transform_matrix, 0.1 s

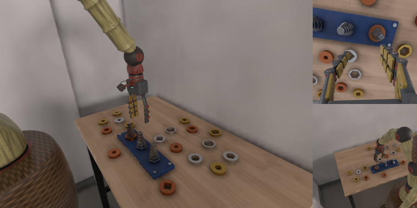R 534 -100 139, 0 1 -100, 12 99 1, 76. Base. Camera 3 -643 533, 70 58 -41, 62 -79 -6
matrix: -0.993 0.122 0.001 0.534 0.122 0.993 0.007 -0.100 0.000 0.007 -1.000 0.139; gripper: 0.076
base: 0.000 0.000 0.000

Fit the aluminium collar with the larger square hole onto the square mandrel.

matrix: -0.983 0.182 -0.007 0.559 0.182 0.983 0.001 -0.136 0.007 -0.001 -1.000 0.106
